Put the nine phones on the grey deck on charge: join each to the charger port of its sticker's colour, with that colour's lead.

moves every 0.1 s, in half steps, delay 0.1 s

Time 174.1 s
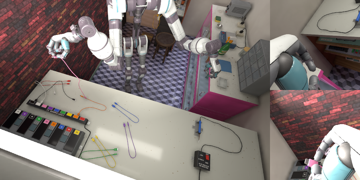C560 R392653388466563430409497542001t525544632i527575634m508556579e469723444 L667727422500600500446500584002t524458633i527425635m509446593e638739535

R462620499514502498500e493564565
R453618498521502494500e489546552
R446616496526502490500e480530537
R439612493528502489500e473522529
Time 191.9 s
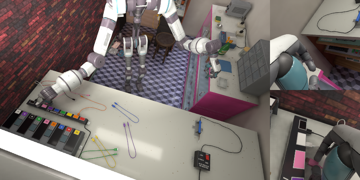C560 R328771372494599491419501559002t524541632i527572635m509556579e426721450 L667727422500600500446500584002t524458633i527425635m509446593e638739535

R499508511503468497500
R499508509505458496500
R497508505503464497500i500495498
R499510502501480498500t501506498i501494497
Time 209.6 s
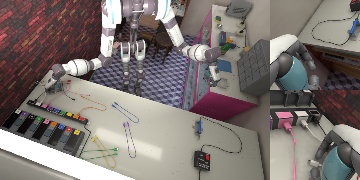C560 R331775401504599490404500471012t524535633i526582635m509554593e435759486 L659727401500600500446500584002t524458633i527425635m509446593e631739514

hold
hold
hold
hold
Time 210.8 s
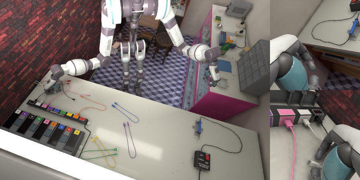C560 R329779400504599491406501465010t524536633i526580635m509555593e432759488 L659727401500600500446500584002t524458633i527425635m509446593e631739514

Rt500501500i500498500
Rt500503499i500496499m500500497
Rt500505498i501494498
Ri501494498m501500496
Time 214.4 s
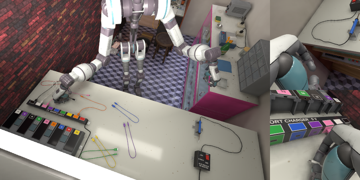C560 R354779378504599491407500464000t524545633i527570635m509555580e430759488 L659727401500600500446500584002t524458633i527425635m509446593e631739514

Rt500498500i500501500
Rt500497500i499502500
Rt500493500i499508500m500500502
Rt500488502i498512500m500499506
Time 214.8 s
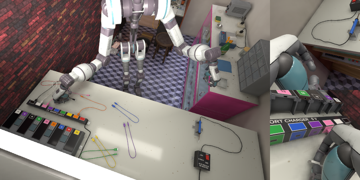C560 R354779378504599491407500464000t524543632i527571634m509555580e430759488 L659727401500600500446500584002t524458633i527425635m509446593e631739514

Rt500488502i498513501m500499509
Rt500490501i499509501m500499508
Rt500493501i499506501m500500507
Rt500498500i500501500
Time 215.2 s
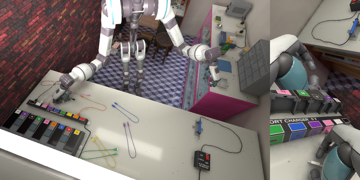C560 R354779378504599491407500464017t524532633i526584634m509554590e430759488 L659727401500600500446500584002t524458633i527425635m509446593e631739514

Rt500504500i500496500m500501500
Rt500507499i501493499m500499496
Rt501508498i501493498m500499496
R500502500m500500496
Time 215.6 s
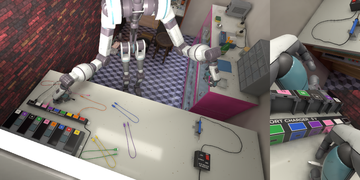C560 R354779378504599491407500464011t524535632i526580634m509554590e430759488 L659727401500600500446500584002t524458633i527425635m509446593e631739514

R499490502t500504499i500497499m500500496
R497472505i500498500m500500496
R493462511t499496503i499504503m500500499
R489460520m500501508
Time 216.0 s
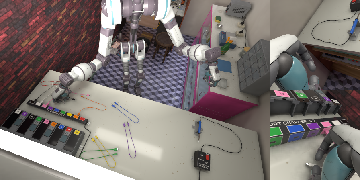C560 R354775379504599490407500464004t525541631i527576633m509554585e430759488 L659727401500600500446500584002t524458633i527425635m509446593e631739514

R489468524m500501508
R491476519t500498500
R495488512
R497494503
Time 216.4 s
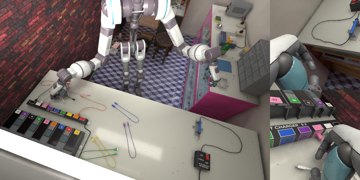C560 R351769383504599490407500464011t524536633i526581636m509555593e428759489 L659727401500600500446500584002t524458633i527425635m509446593e631739514

R498498501
hold
hold
hold
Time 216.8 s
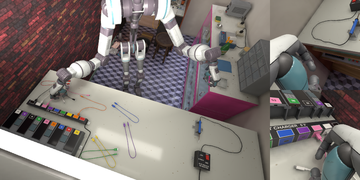C560 R351769383504599491407501464012t524536633i526581636m509555593e428758489 L659727401500600500446500584002t524458633i527425635m509446593e631739514

hold
hold
hold
hold
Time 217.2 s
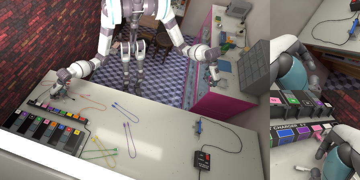C560 R351769383504599491407501464012t524536633i526581636m509555593e428758489 L659727401500600500446500584002t524458633i527425635m509446593e631739514

hold
hold
hold
hold
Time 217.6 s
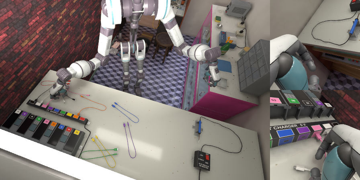C560 R351769383504599491407501464012t524536633i526581636m509555593e428758489 L659727401500600500446500584002t524458633i527425635m509446593e631739514

hold
hold
hold
hold
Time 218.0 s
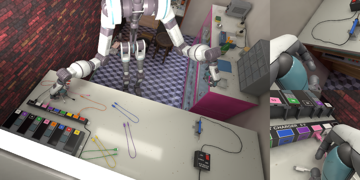C560 R351769383504599491407501464012t524536633i526581636m509555593e428758489 L659727401500600500446500584002t524458633i527425635m509446593e631739514

hold
hold
hold
hold
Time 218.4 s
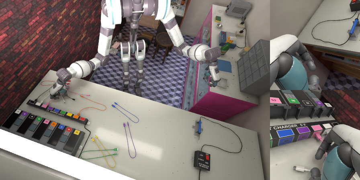C560 R351769383504599491407501464012t524536633i526581636m509555593e428758489 L659727401500600500446500584002t524458633i527425635m509446593e631739514

hold
hold
hold
hold
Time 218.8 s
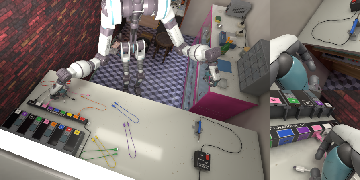C560 R351769383504599491407501464012t524536633i526581636m509555593e428758489 L659727401500600500446500584002t524458633i527425635m509446593e631739514

hold
hold
hold
hold
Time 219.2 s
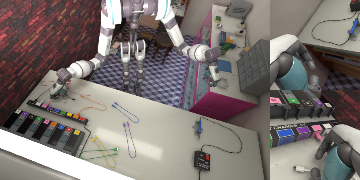C560 R351769383504599491407501464012t524536633i526581636m509555593e428758489 L659727401500600500446500584002t524458633i527425635m509446593e631739514

hold
hold
hold
hold
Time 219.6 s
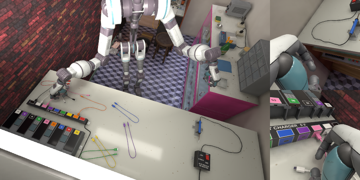C560 R351769383504599491407501464012t524536633i526581636m509555593e428758489 L659727401500600500446500584002t524458633i527425635m509446593e631739514

hold
hold
hold
hold
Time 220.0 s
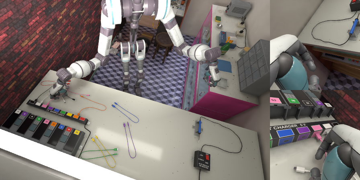C560 R351769383504599491407501464012t524536633i526581636m509555593e428758489 L659727401500600500446500584002t524458633i527425635m509446593e631739514

hold
hold
hold
hold
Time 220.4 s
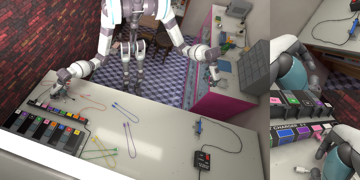C560 R351769383504599491407501464012t524536633i526581636m509555593e428758489 L659727401500600500446500584002t524458633i527425635m509446593e631739514

hold
hold
hold
hold
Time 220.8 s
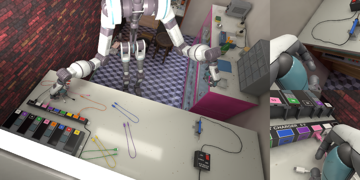C560 R351769383504599491407501464012t524536633i526581636m509555593e428758489 L659727401500600500446500584002t524458633i527425635m509446593e631739514

hold
hold
hold
hold
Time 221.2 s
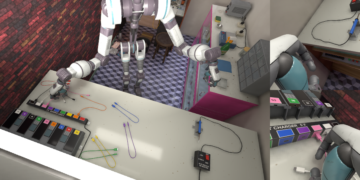C560 R351769383504599491407501464012t524536633i526581636m509555593e428758489 L659727401500600500446500584002t524458633i527425635m509446593e631739514

hold
hold
hold
hold
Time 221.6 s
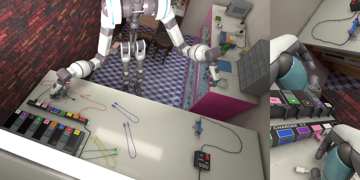C560 R351769383504599491407501464012t524536633i526581636m509555593e428758489 L659727401500600500446500584002t524458633i527425635m509446593e631739514

hold
hold
R505512494500494500500t500501500i500498500
R511524488500488500500i500499499
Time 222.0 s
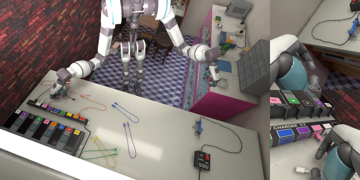C560 R351769383504599491407500464012t524536633i526581636m509555593e428758489 L659727401500600500446500584002t524458633i527425635m509446593e631739514

R512532486500484500500t501505499i501495498m500500498
R512534486500482500500t500502500i500498500m499500500
R509532489500488500500t500502499i500498499
R506526494t500505498i501495498m500500497
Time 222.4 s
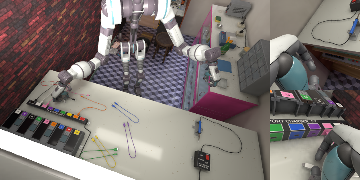C560 R354776380505600492412501453007t525539633i526577635m508555592e427759492 L659727401500600500446500584002t524458633i527425635m509446593e631739514

R503520497t500500501i500500501m500500501
R501514498t500501500i500498500m501500500
R500508500t499498502i499503502m500500502
Rt500498502m500500501
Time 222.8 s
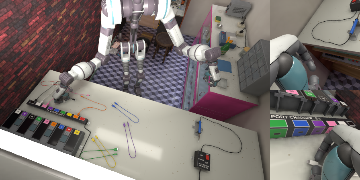C560 R354779379505599491412500453003t524541632i527575634m509554592e428759493 L659727401500600500446500584002t524458633i527425635m509446593e631739514

Rt500497502i499504502
Rt500496502
Rt500499502i500501502
Rt500503501i500497501
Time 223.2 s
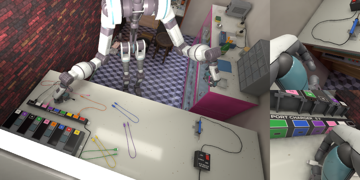C560 R354779379505599491412500453004t524541632i527576634m509554593e428759493 L659727401500600500446500584002t524458633i527425635m509446593e631739514

Rt500504501i500496501
hold
Rt500499501i500499501
Rt500502499i500497499m500500499
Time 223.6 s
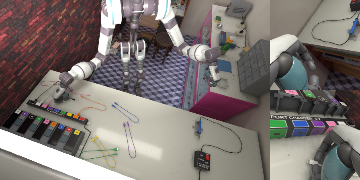C560 R354779380505599491412500453000t524544633i527573635m509554593e428759493 L659727401500600500446500584002t524458633i527425635m509446593e631739514

Rt501506497i502493497m500499496
Rt501510495i502490495
Rm500500496
R500504500t501510496i501491496m500500496
R500502500m500500496
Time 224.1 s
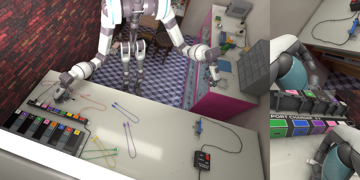C560 R354779380505599491412500453000t524545632i527571634m509554588e428759493 L659727401500600500446500584002t524458633i527425635m509446593e631739514

R500496500m500500496
R500488500
R500470500i502491496m500500496
R500456500
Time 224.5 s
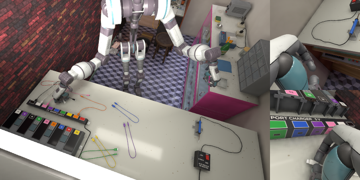C560 R354776380505599491412500453000t524545632i527571634m509554583e428759492 L659727401500600500446500584002t524458633i527425635m509446593e631739514

R500468500t502511495i502491496m500501497
R500488500
hold
Ri501491496m500501498
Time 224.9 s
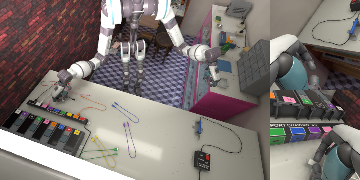C560 R354772380505599491412500453000t524546633i528570634m509555580e427758491 L659727401500600500446500584002t524458633i527425635m509446593e631739514

hold
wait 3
R500502500
hold
hold
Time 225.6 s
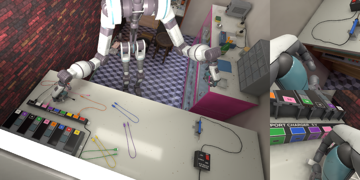C560 R354772380505599491412501453000t524546633i528570634m509556578e427758491 L659727401500600500446500584002t524458633i527425635m509446593e631739514

hold
R502516501497498503500
R502530501494498508500
R501534502
R500526500t502509496i501494498
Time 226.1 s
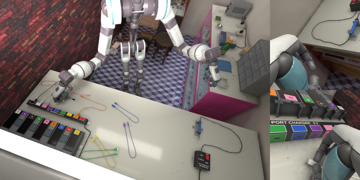C560 R355775380503599490412498452000t524546633i528570634m509556578e428759493 L659727401500600500446500584002t524458633i527425635m509446593e631739514

R500516500t500503498i500498499
R500510500t500499500i500501500
R500514500
R500516500t500499500
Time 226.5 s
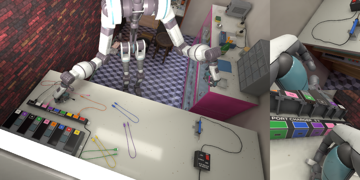C560 R355778380502599488412496452000t524545633i528571634m509556578e429760495 L659727401500600500446500584002t524458633i527425635m509446593e631739514

Rt500499500i500501500
Rt500497501i499502500
Rt500493502i499505500m500499504
Rt500492502i499505500m500498508
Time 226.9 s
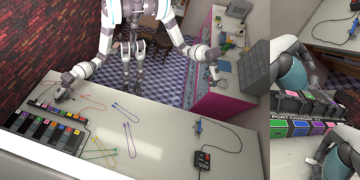C560 R355779380502599489412496452000t524544631i528573634m509556578e429760495 L659727401500600500446500584002t524458633i527425635m509446593e631739514

Rt500492503i499505501m500498509
Rt500492503i499504501m500499509
Rt500492504i499503501m500501506
Rt500492504i499502501m500501504
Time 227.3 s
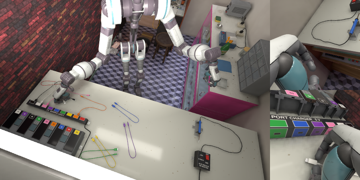C560 R354779380502599489412496452005t524540631i526579635m509553590e429760495 L659727401500600500446500584002t524458633i527425635m509446593e631739514

Rt500496503i500500501m500501503
Rt500500501i500497499m500500501
Rt500505498i501493497m500500497
Rt501509496i502489495
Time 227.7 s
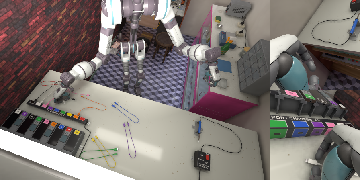C560 R354779380502599489412496452006t524540632i526579635m509554593e429760495 L659727401500600500446500584002t524458633i527425635m509446593e631739514

R500512500t501509497m500500496
Rt501507499i501494498m500500496e497500505
R498506499500502500500m500500496
R498504499t501507499i501494499m500500496
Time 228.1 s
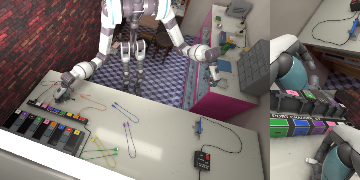C560 R355779380502599489412496452000t525545630i527572632m509554588e429760495 L659727401500600500446500584002t524458633i527425635m509446593e631739514

R498498499t501508498i501493498m500500496
R498484499501500498500t501509498i501492498m500500496
R499462498505500494500t501509497m500500496
R500458500504500493500t501510496i501491497m500501497
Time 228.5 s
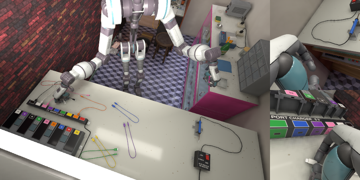C560 R354778380503599489412497453000t524545632i527571633m509554582e429760494 L659727401500600500446500584002t524458633i527425635m509446593e631739514

Rt501511495i502491496m500501498
Rt501509496i501492497m500501498
Rt501506497i501496498
Rt500505498i500497499
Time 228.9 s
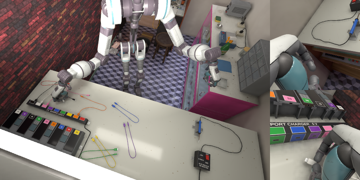C560 R355773380506599491412501453000t524546633i527570634m509556579e427759491 L659727401500600500446500584002t524458633i527425635m509446593e631739514

R500506500499500502500
R500520500498500507500
R500528500496500507500t501505497
R500528500
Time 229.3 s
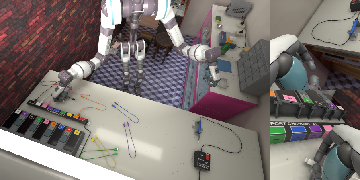C560 R354774379504599490412499453000t524546633i527570634m509556578e428759493 L659727401500600500446500584002t524458633i527425635m509446593e631739514

R500522500t500502498i500498499
Rt499500500i500499500
R502508499t500499500i500501500
R503510497
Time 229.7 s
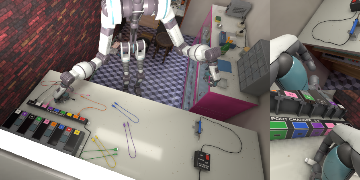C560 R354778379502599488412496453000t524546633i527571634m509556578e429760494 L659727401500600500446500584002t524458633i527425635m509446593e631739514

R505512494t500498500i500502500
R503512497t500498501
R502510499t500494501i499505500m500500501
Rt501492502i499506501m500499507
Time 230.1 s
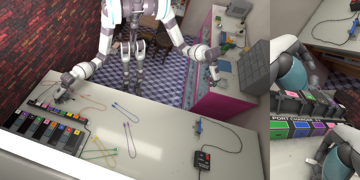C560 R355779379502599489412496453000t524544632i527573634m509556578e429760494 L659727401500600500446500584002t524458633i527425635m509446593e631739514

Rt501491502i499506501
Rt501491503m500500507
Rm500500507
Rt500493503m500500507
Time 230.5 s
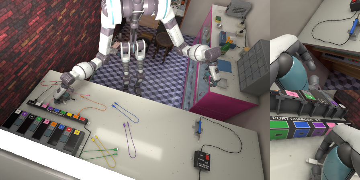C560 R355779379502599489412496453006t524540631i526579635m509555585e429760494 L659727401500600500446500584002t524458633i527425635m509446593e631739514

R502510499t500497503i500499501m500500505
R502512501t500501502i501496501
R504514501i501495500
Rt500502501i501495500
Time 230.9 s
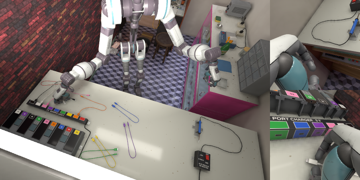C560 R355779379502599489412496453007t524539632i526578635m509555592e429760494 L659727401500600500446500584002t524458633i527425635m509446593e631739514

Rt500502501i500495500
Ri500495500
Rt500502501i500495500
Rt500497501i499505500
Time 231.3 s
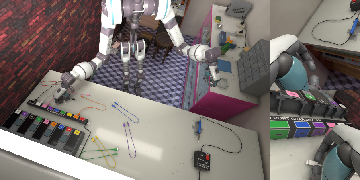C560 R355779379502599488412496453001t524542632i527572635m509555592e430760494 L659727401500600500446500584002t524458633i527425635m509446593e631739514

R500508500i499507500
R500502500t501496502i499508500
R502496499497500505500i499506501
R502492501496500507500i500502501
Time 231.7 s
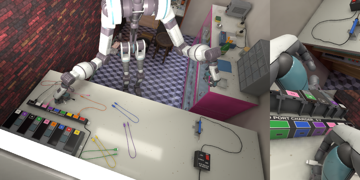C560 R355779379502599489412496453004t524541632i526577635m509555592e430760494 L659727401500600500446500584002t524458633i527425635m509446593e631739514

Rt500498502i500499500
R502496499499500502500t499499501i500497500
Rt499501500
R500502500t500502499
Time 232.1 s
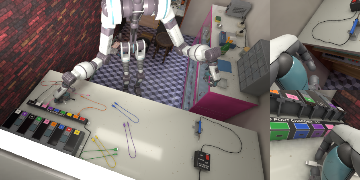C560 R356777379498599487412492453008t524538635i526578636m509555592e431760495 L659727401500600500446500584002t524458633i527425635m509446593e631739514

hold
Rt500500499i500499500
R500502500t500500499
R499508498t501503498i501496498m500500499
